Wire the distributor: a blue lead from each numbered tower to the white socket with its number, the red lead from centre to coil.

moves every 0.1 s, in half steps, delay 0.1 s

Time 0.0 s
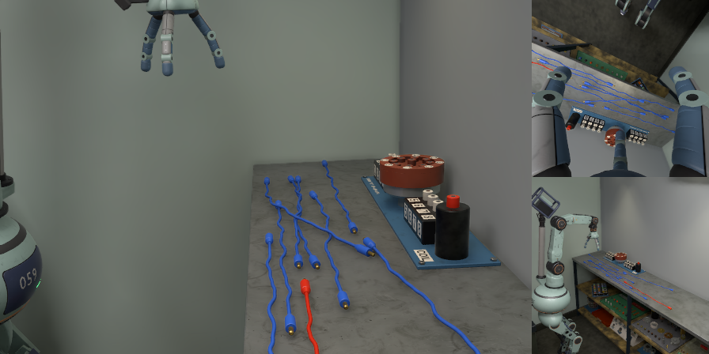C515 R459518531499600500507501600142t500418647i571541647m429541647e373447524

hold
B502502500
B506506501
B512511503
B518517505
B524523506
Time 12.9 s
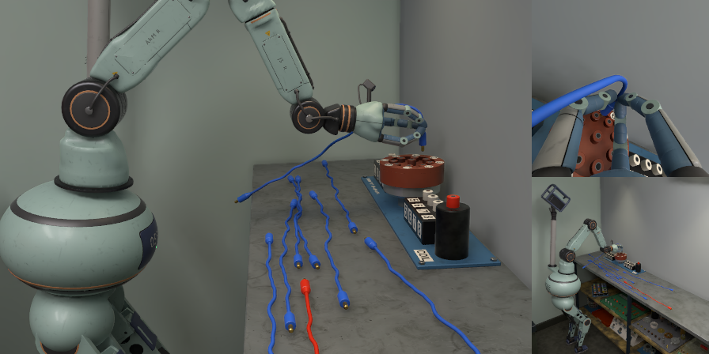C515 R581562581599516504506491401001t500486646i502502647m493504643e477476574

hold
R504504502500500503500
R508508504501500504500
R509510505501500504500
R508512507501500504500
R505510503
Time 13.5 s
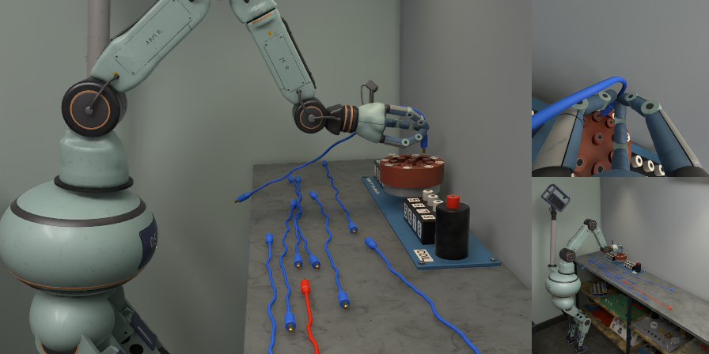C515 R583564582598519504506492401001t500486646i502502647m493504643e478477575

R504510499
R506512498
R508512497
R503512498
R500512500
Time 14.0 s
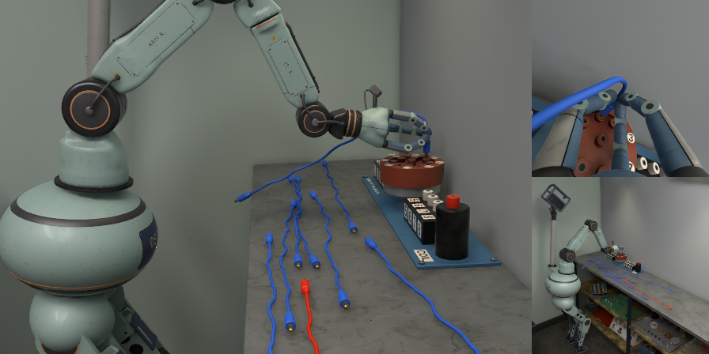C515 R585567581598519504506492400001t500486646i502502647m493504643e480479575

R498512501
R498512501t500519490i477486481m516491489
R500512500t500522487i473484476m520488485
R500510500t500525485i470482471m523486481
Rt500528482i467480466m527484477
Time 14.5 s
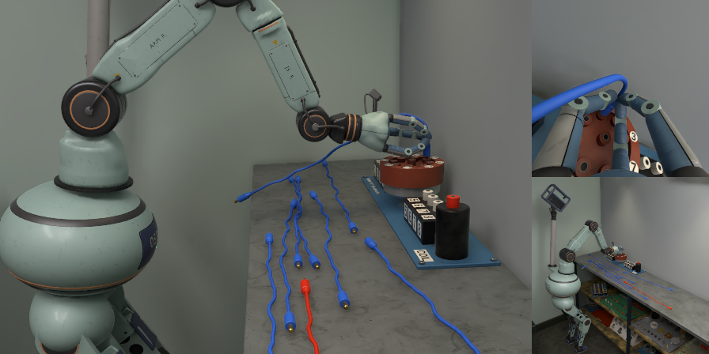C515 R584569581598519504506492400001t500486646i502503647m494504643e481480575

Rt500531478i464478460m529483472
Rt500533475i462477454m532481467
R500506500i462477455
R500520500
R500534500t500533476m531481468
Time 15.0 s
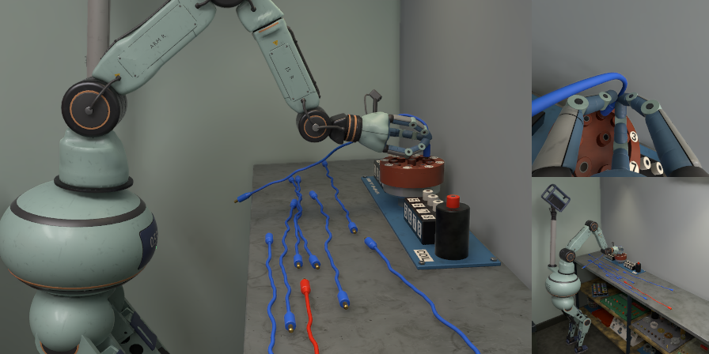C515 R584569581598519504506492400000t500486646i502502646m494504642e481481575

R500542500
R500544500
R500544500
R500540500
R499524498
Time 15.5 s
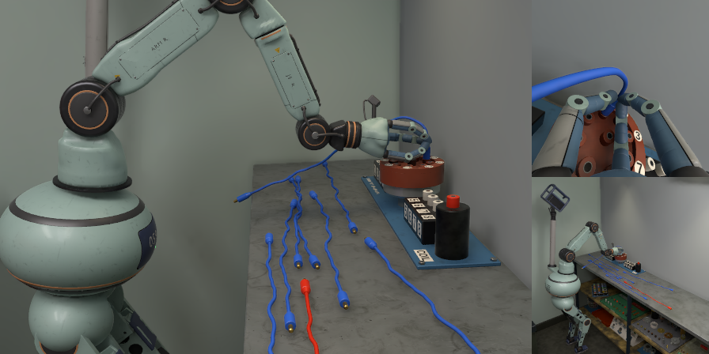C515 R584571582599516504506493400000t500486646i503503646m495505642e483484575

R499508498
R500506500
R500508500m531481468
hold
hold
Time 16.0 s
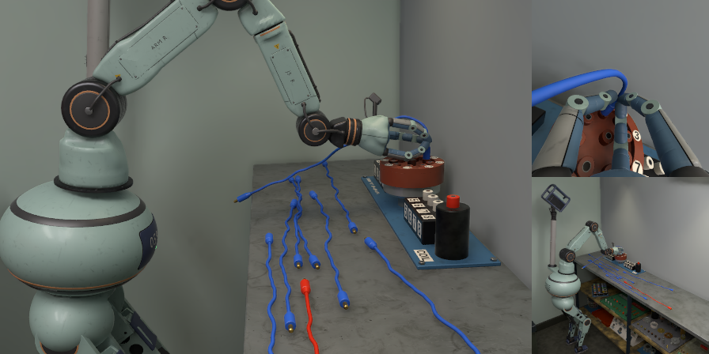C515 R584570582598518504506492400000t500486646i502502646m494504642e482482575

hold
R500506500t500530479i465479461m528483473
R500502500t500517490i482488482m515490489
Rt500500498i506502497m496502501
R499502498t500493501i515508500m488506504
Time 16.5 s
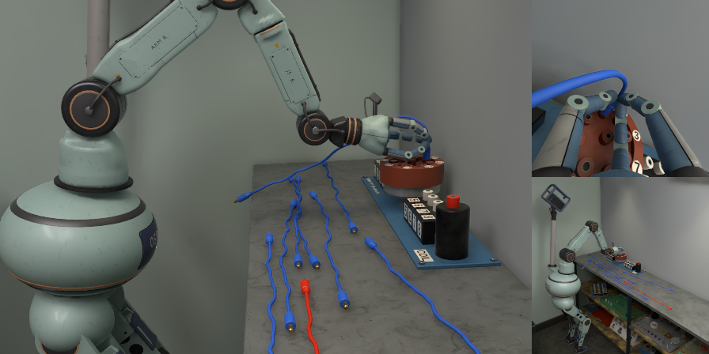C515 R584570582598519504506492400001t500486646i503503646m494505643e482481575

R490500497t500492501i517508501m488506504
R479494499t500493502i515507502
R462490500500500503500t500498500i506502501m497502501
R444488503502498506500i500500501
R429492510505498513500t500501500i498499500
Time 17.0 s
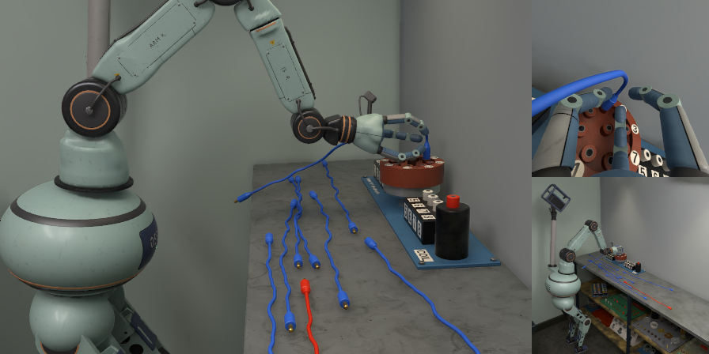C515 R578569582598521504506492400027t500478647i520511646m482510646e477476575

R421498516508496524500
R416504525512494531500
R412508531514494537500
R412512533514496540500
R415512534511496540500
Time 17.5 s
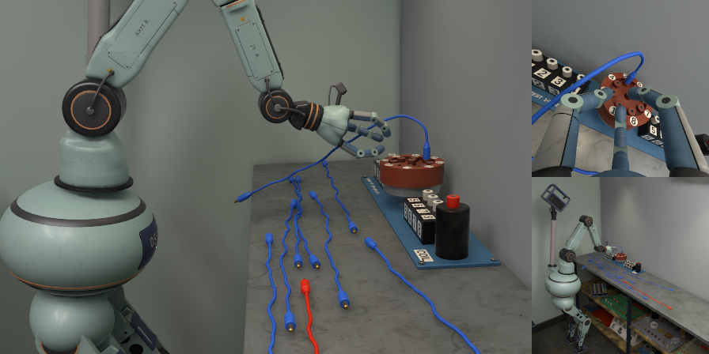C515 R555570588589544512510505401026t500479647i518510647m482511646e461462575

R413512535511496540500
R413512535508496539500
R413514535505496539500
R413514535504496538500
R416512535503498536500
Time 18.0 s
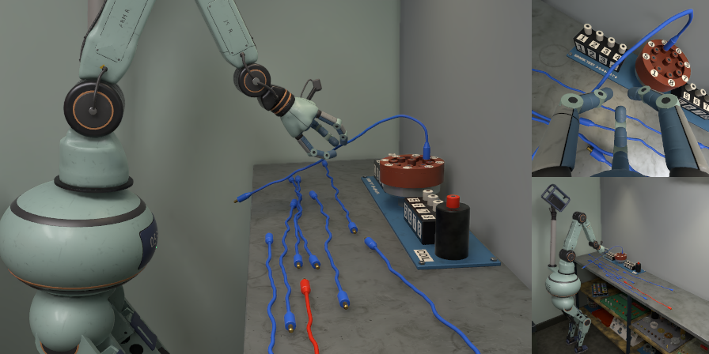C515 R531574598568571518509516402026t500479647i518510647m482511646e445453576

R420512534500498536500
R419512536497496535500
R416514538496494536500
R420514537493494533500
R426512535491494530500
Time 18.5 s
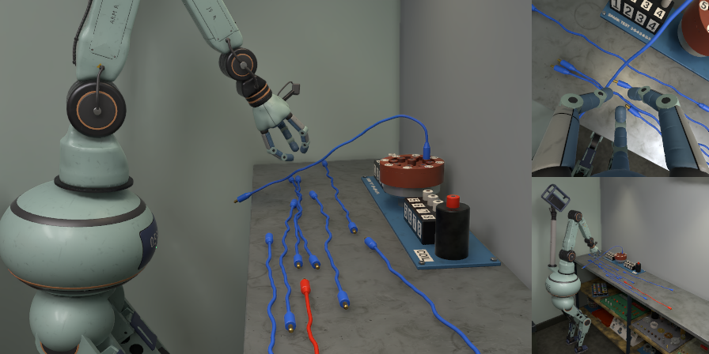C515 R508578607542589519507518402026t500479647i518510647m482511646e436450576

R426512535488494530500
R418514538485492532500
R420518537482490532500
R429522533481490528500
R444530526483492521500
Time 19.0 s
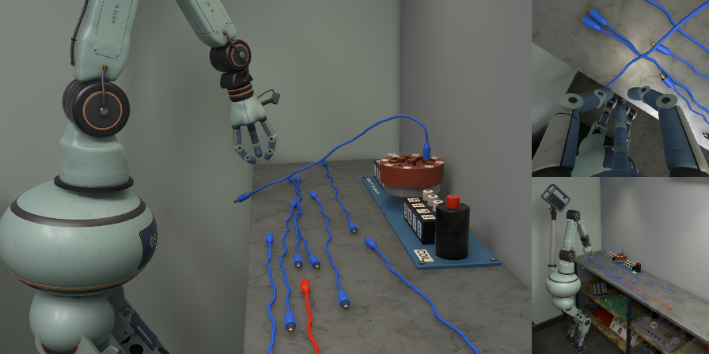C515 R487582616516598508510506401026t500479647i518510647m482511646e436451580

R462536517488494514500
R482532509493496508500
R492524503
R498516501
hold
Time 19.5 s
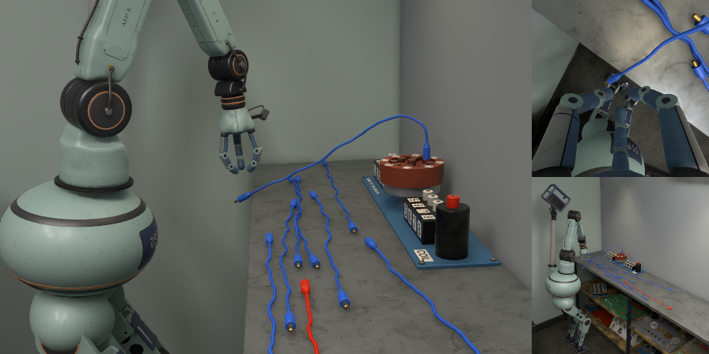C515 R480590619507600500514499401026t500479647i518510647m482511646e442453586

hold
hold
R501502502506504501500
R504504502510508503500
R506506505516516500500
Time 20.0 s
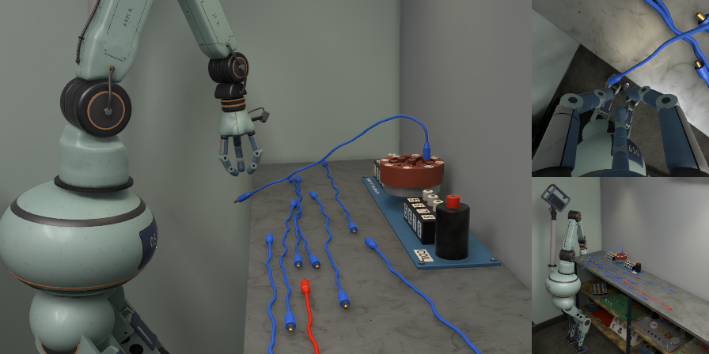C515 R480590619506600503512502401026t500479647i518510647m482511646e442454586

R508508507520522500500
R508510507522524498500
R511510507521524494500
R508512507518524491500
R504512505511520489500
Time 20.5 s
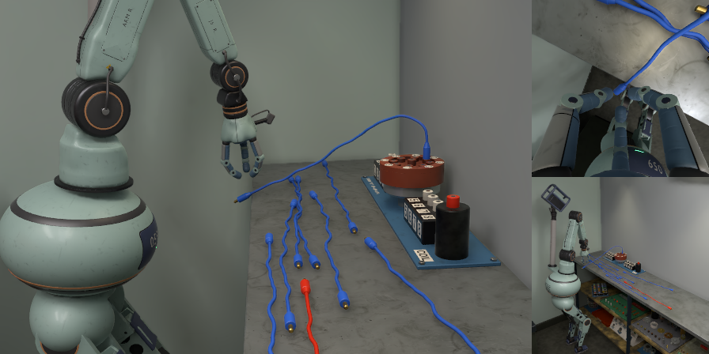C515 R482593621511597519492520402026t500479647i518510647m482511646e444454585

R501510502504514489500
R498508504501510492500
R499506506501508492500
R498506504497508490500
R494508502491508489500
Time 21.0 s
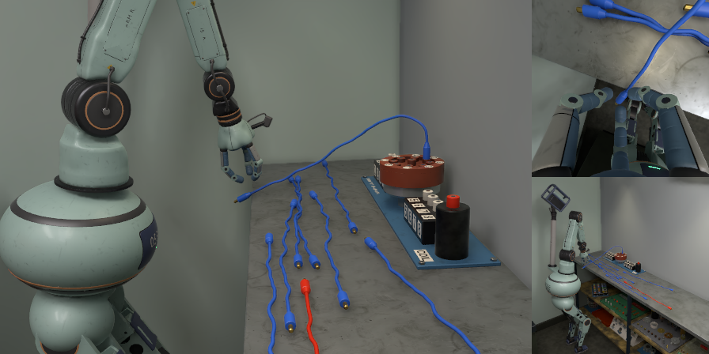C515 R483595622523595521483525405025t500479647i518510647m482511646e445455587

R493510501484508490500
R490512500481508489500
R489512499480506490500
R488510497479506493500
R489508499482504496500
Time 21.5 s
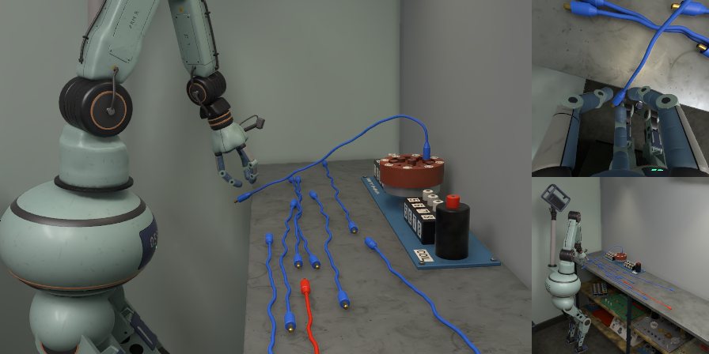C515 R481598622533594504479511403025t500479647i518510647m482511646e445457595

R492506499486504498500
hold
R499502498
R500500500500500500500
R500500500
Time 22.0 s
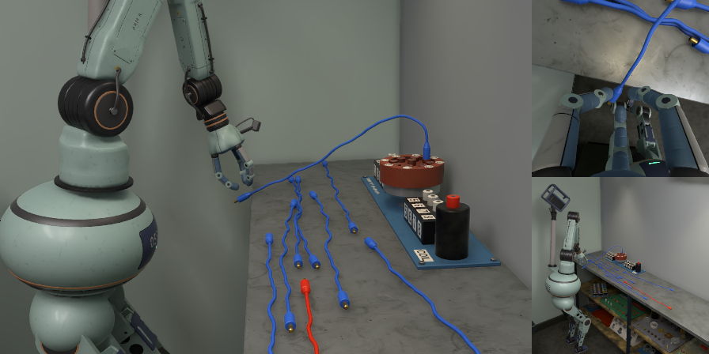C515 R479599621534594495476504403025t500479647i518510647m482511646e445458598

hold
hold
R503504500
R507508499
R513514497500498500500
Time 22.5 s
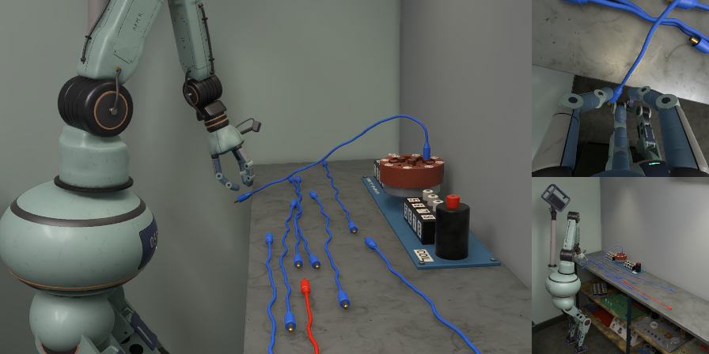C515 R480600621534594495477504403025t500479647i518510647m482511646e446458598

R516518495
R517520492
R513522495499498498500
R506516498
R503510500
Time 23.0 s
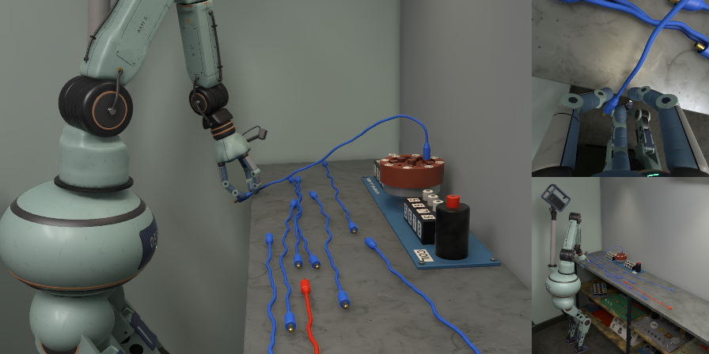C515 R484604620534594496478504402025t500480646i518510647m482511646e451462601

hold
hold
R500506497
R500502497
Rt500498502
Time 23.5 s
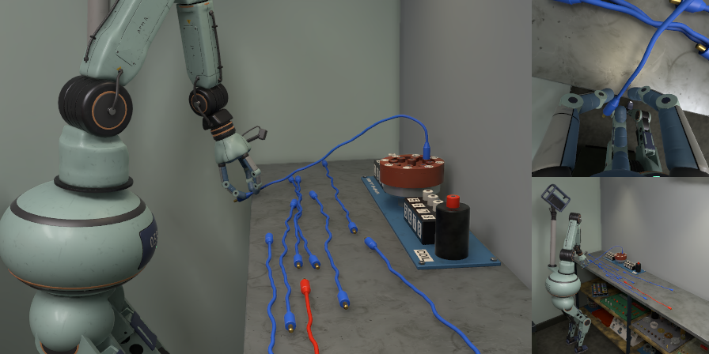C515 R484604620534594496478504402025t500480646i518510647m482511646e451462601

hold
Rt500498501
hold
Rt500504500i496498500m504497500
hold
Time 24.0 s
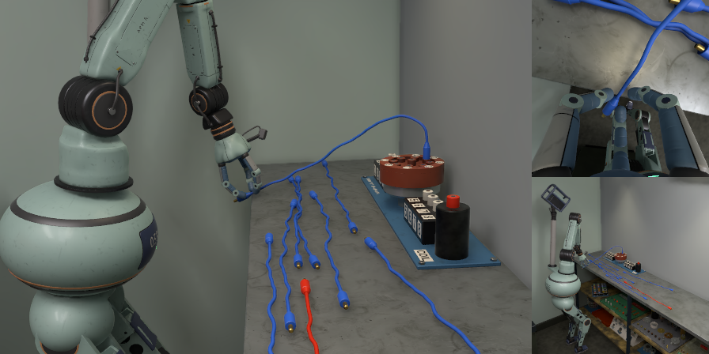C515 R484604620534594496478504402024t500480647i517510647m483510647e451462601

Rt500505500i496498500m504497500
Rt500505500i496497500m504497500
Rt500505500i496497500m504498500
Rt500505500i496497500m504498500
Rt500506500i495497500m505497500
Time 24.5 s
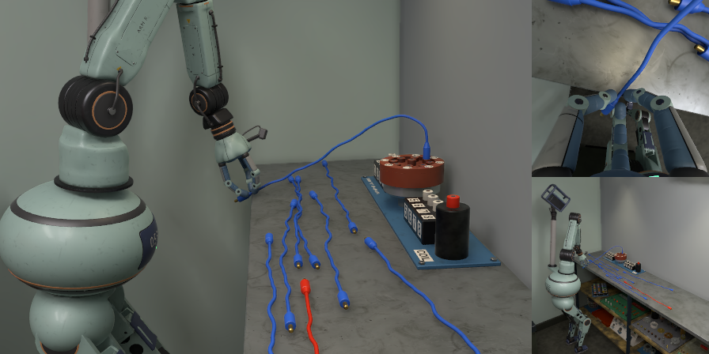C515 R484604620535594496478504402010t500487647i511506647m489506647e450462601

Rt500506500i495498500m505497500
Rt500506500i495497500m505497500
Rt500508499i494496499m505496499
Rt500509498i493496498m506496499
Rt500510498i492495498m506495499
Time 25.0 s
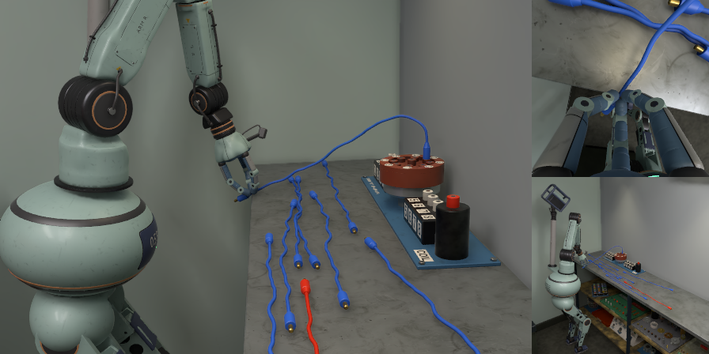C515 R484604620535594496478504402003t500489649i509505649m495505648e450461600

Rt500507497i494497497m503497498
Rt500517491i481489488m515489489
Rt500513494i486492492m510492493
Rt500513494i486492492
Rt500513494i484491491m509491494
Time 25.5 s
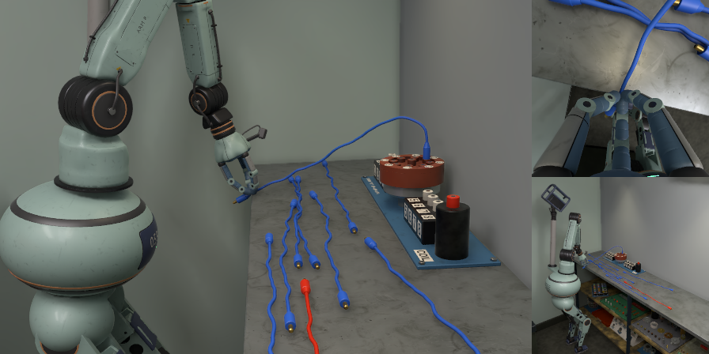C515 R484604620535594496478504402000t500491649i509505649m498505647e450461600

Rt500514493i483491490m510491493
Rt500515493i482490489m511490492
Rt500516492i481489488m513489491
Ri480489488m514489490
Rt500517491i479488486m514488489
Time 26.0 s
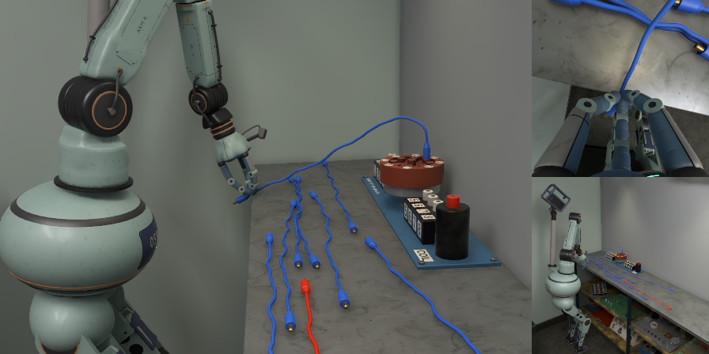C515 R484604620535594496478504402000t500492648i508505649m498505647e450461600

Rt500518490i478488485m515488488
Rt500519490i477487484m516487487
Rt500519489i476487483m517487486
Rt500516490i479488485m515488488
R500506497t500505495i491495492m503495495
R502504499t500492498i504503497m489503499
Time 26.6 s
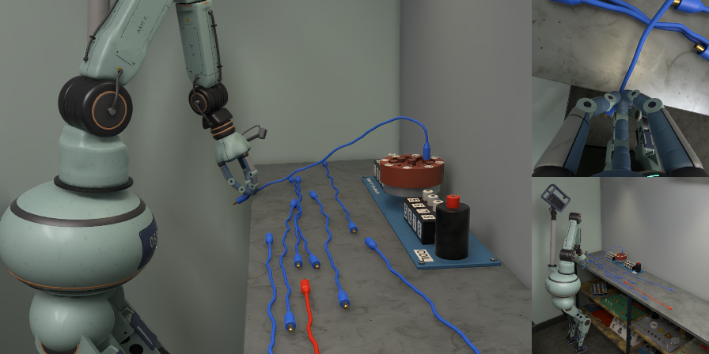C515 R484604620535594496478504402000t500491648i509504649m498504646e450462601

Rt500488499i509506498m484506500
R500502500t500488500i510506499m484506502
Rt500490500
R504500499t500493501i503502501m496502501
R510496497t500495501
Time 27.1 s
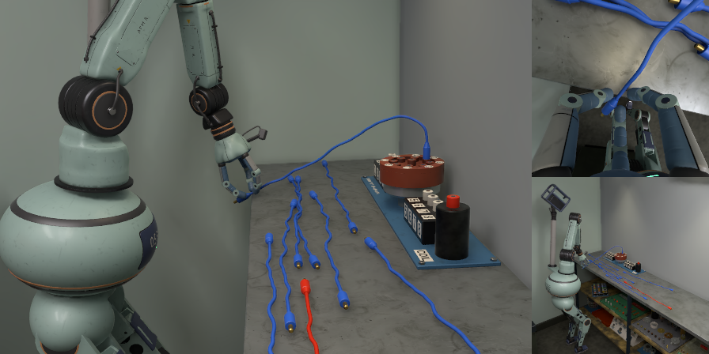C515 R484604620534594496478503402027t500477646i518510646m482510647e451462601

R513494497t500499501
R516498498t500502500
R514500499t500504500
hold
R500500500
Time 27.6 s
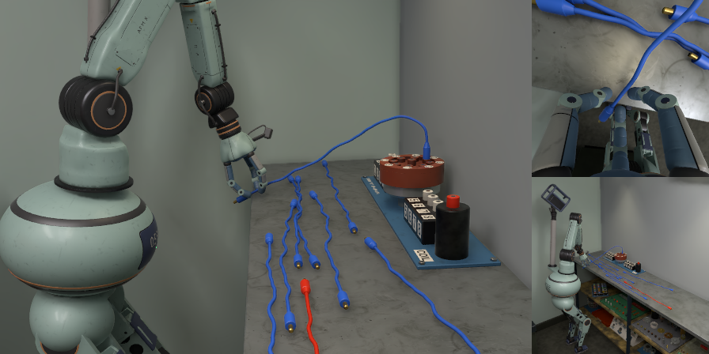C515 R487604619534594495478503402026t500479647i518510647m482510647e451462599

hold
hold
hold
hold
Rt500505500i495497500m505498500
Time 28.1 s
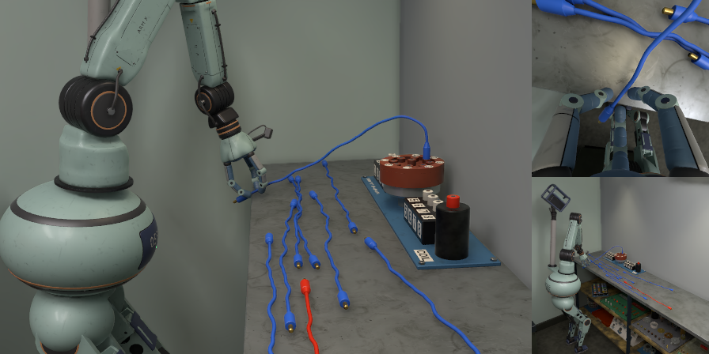C515 R487604619534594495478503402025t500480647i518510647m482510647e451462599

hold
Rt500506500i494497500m505497500
Rt500506499i494497499m501499499
Rt500505500i494497499
Rt500505500i495497499
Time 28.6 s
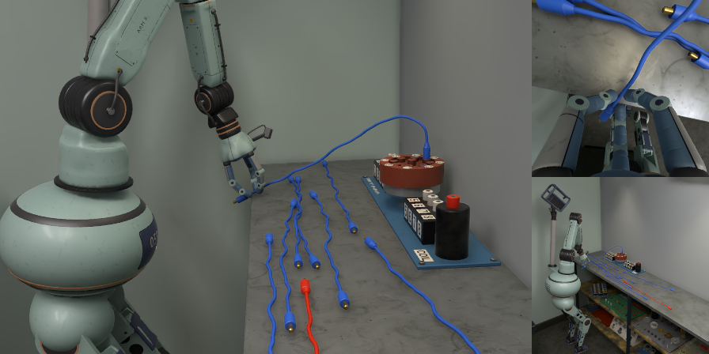C515 R487604619534594495478503402013t500487647i511507647m484509647e451462599

Rt500505500i495497500
Rt500506500i494496499
Rt500507499i493495498
Rt500509495i488492493m509494496
Rt500519489i476485483m521487488
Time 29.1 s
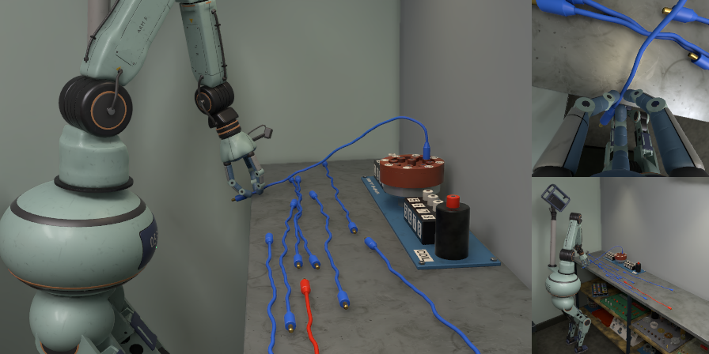C515 R487604619534594495478503402011t500490648i510507649m484510647e451462599

Rt500520488i473484481m524485486
Rt500521487i472483479m525485484
Rt500524484i468481474m528483480
Rt500527481i465479469m531482475
Rt500530478i462477464m534480471
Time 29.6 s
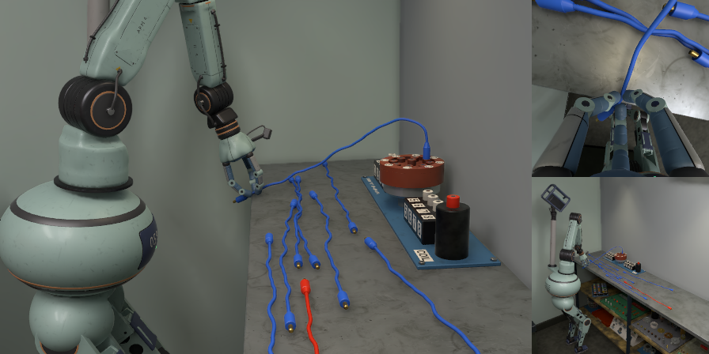C515 R486604619534594495478503402007t500492647i510506648m488508646e451462599

Rt500533475i459476459m536479466
Rt500535472i457474454m538478462
hold
Ri457474454
hold
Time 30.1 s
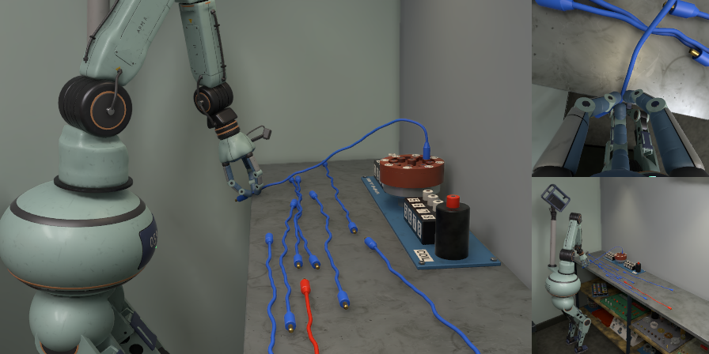C515 R486604619534594495478503402005t500493647i509507648m488506646e451462599

hold
R511496504506502501500
R515490506511504501500
R522484508520506502500t500533474i458474456m537479464
R521484507525510506500t500531476i460476460m534482468
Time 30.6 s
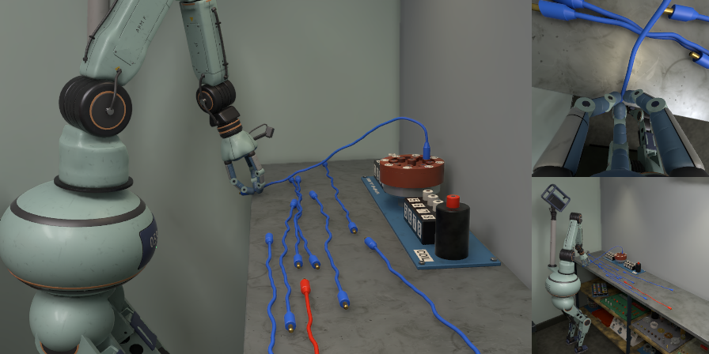C515 R489602620532595502475510404004t500493647i509507648m489505645e451460596

R521482507527512512500t500526482i465478470m528485477
R523482510528512513500t500521487i471482478m522489484
R524488512525508516500t500518489i475484482m518491487
R524492512520506520500
R523496510514504522500
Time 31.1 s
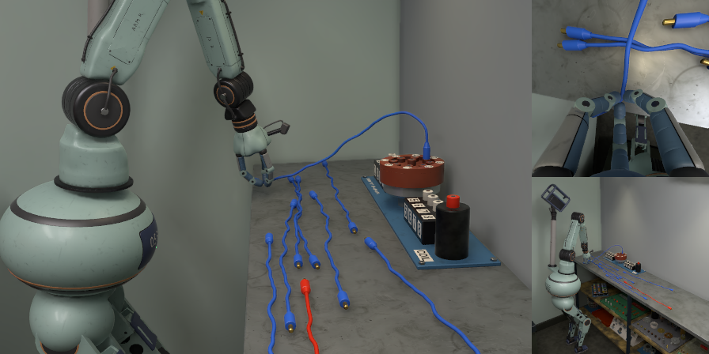C515 R494599623520596522463528411005t500492647i510506648m489505646e453459588

R523500510507502522500
R524504512500500523500
R525506513497498522500
R524508514492496522500
R524512514486494521500
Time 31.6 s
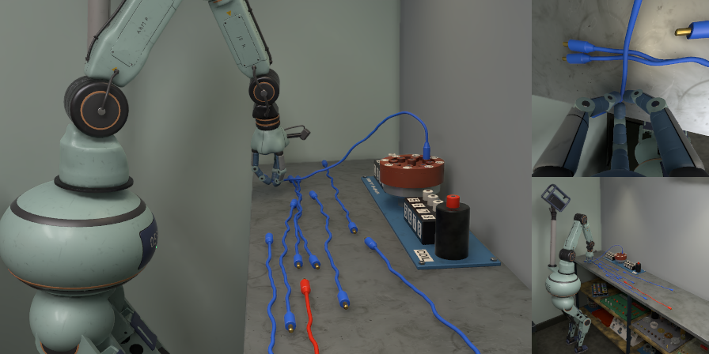C515 R500600626499598522458520411005t500492647i510506648m489505646e461465590

R523514513481492518500
R519514511479492512500
R513512510482494506500
R509508505490496503500
R504502502496498501500
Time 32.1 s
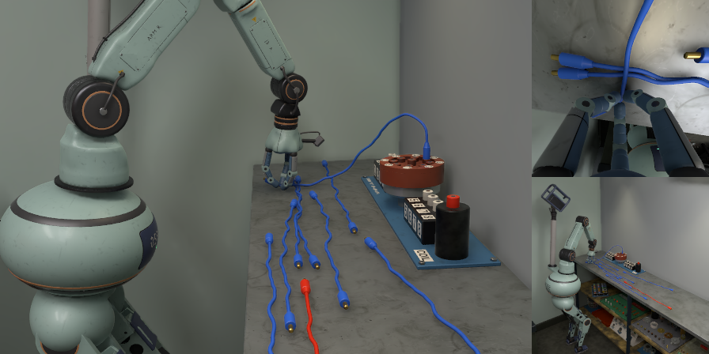C515 R504604628488599506463501407005t500492647i510506648m489505646e467472596

hold
hold
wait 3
Rt500518489m518491487
Rt500511493i482489488m513494492
Rt500498497i497497495m502500497
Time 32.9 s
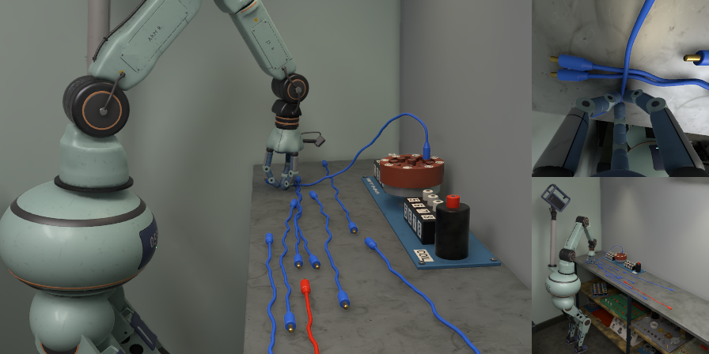C515 R505603628488599505463500407005t500492647i510506648m489505646e467472596

Rt500489499i507503498m494505500
Rt500488500i509505499m493506501
Rt500488501i509505500m493505502
Rt500496501i504503501m497502502
Ri501501501m499500501
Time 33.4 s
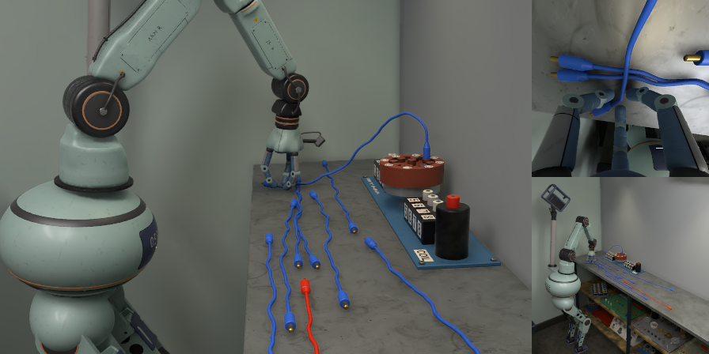C515 R505603628488599505463500407026t500478646i518510646m482510646e467472596

hold
Rt500501500
hold
R500496500
R498490501
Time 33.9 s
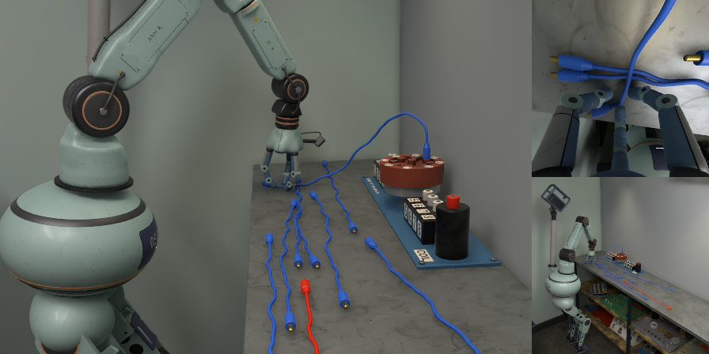C515 R505603628488599505463500407026t500479647i518511647m482510647e467472596

R496480501
R492474503
R485476507
R476484508
R478490507
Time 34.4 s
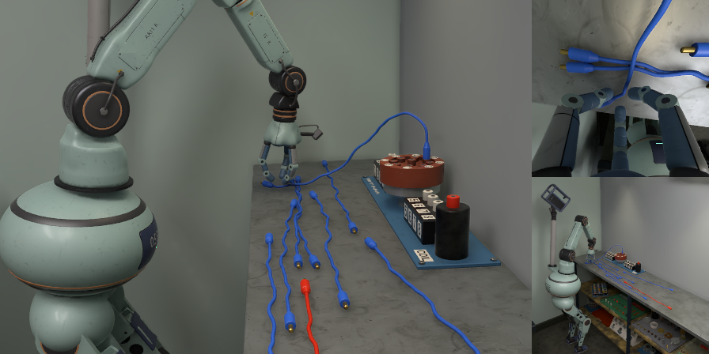C515 R502598629488599505463501407026t500479647i518511647m482510647e463468595

R482496506
hold
R498500501
hold
hold
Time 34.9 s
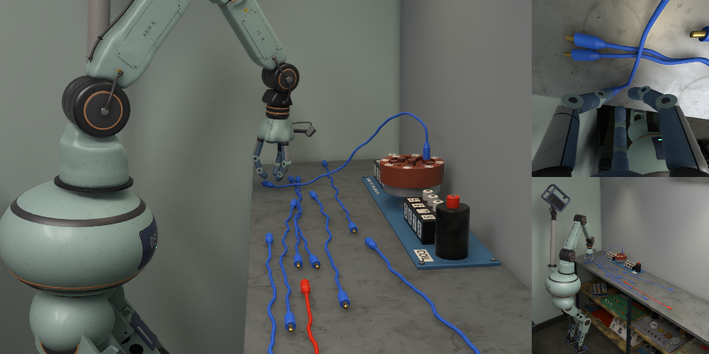C515 R499597630488599505463500407026t500479647i518511647m482510647e462467596

R497498502498508501500
R495498504498518501500
R492496509501530502500
R489496511501540502500
R487494513500546500500
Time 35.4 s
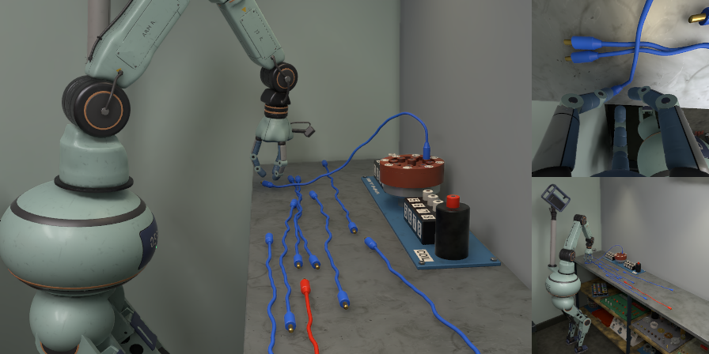C515 R497596632488599508444500417026t500479647i518511647m482510647e460466595

R489494511500542500500
R492496509500532500500
R495498506500522500500
hold
hold
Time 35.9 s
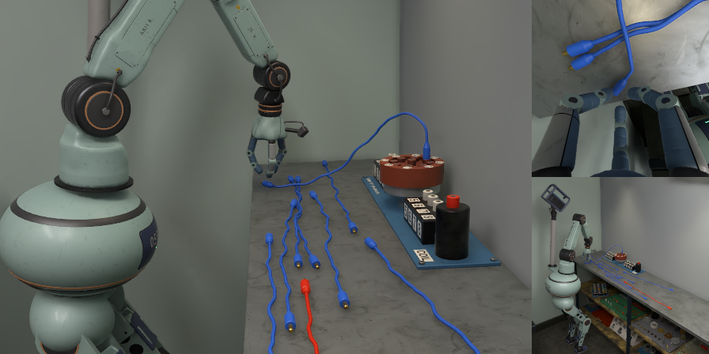C515 R496595634491599510424500435026t500479647i518511647m482510647e458465595

R500500500500500500500
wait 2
R504508492500502500500
R509516485500504500500
R511524481500506500500
R509530483500506500500
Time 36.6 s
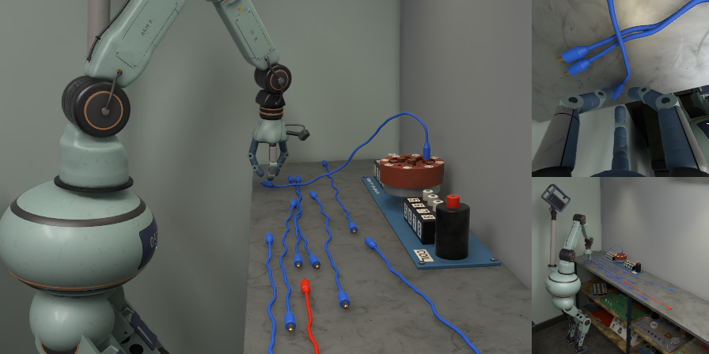C515 R497598632491599511422500437026t500479647i518511647m482510647e461466595

R505532491500504500500
R500528497
R500518500
R500512500
hold
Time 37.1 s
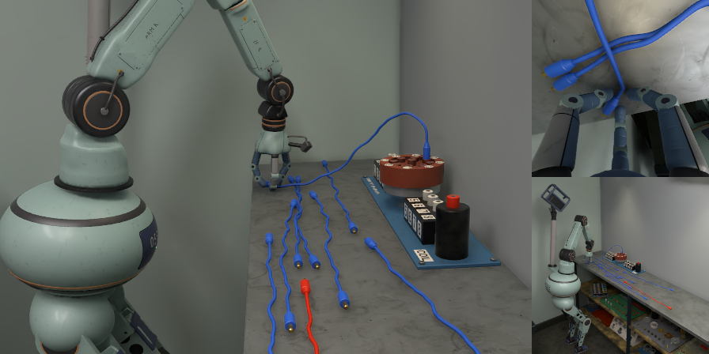C515 R498604630491599511421500438024t500479647i516510645m482510647e464469596

hold
hold
Rt500505500i499498502m505497500
hold
Rt500505500i499498502m505497500
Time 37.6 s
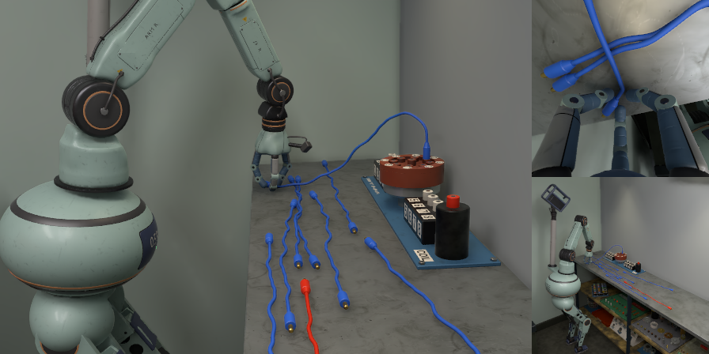C515 R498604630492599510421500438018t500483647i514508645m485509647e464469596

Rt500501500i498498501m502499499
Ri498498501
Ri498498501
Ri498498501
Ri497498501
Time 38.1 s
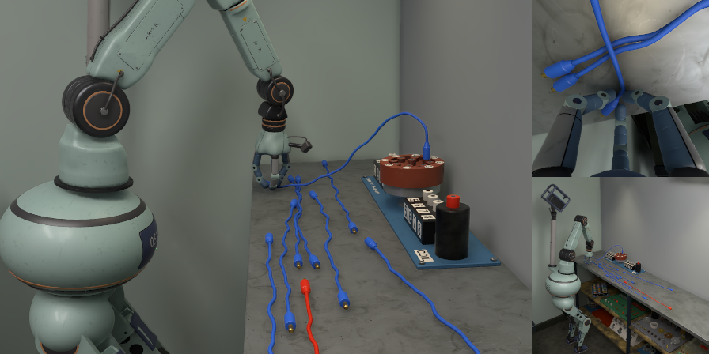C515 R498604630492599511421500438013t500484647i509505646m486509647e464469596

Ri497498501
Ri497498501
Ri497498501
Ri496498500
Ri496498500
